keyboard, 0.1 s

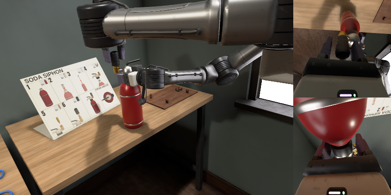R -103 276 871, -66 14 74, -75 0 -66, 69. L -147 191 860, 0 100 0, 81 0 58, 52. Base. Camera 518, -3 40 91, 100 8 0

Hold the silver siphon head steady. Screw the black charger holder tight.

-
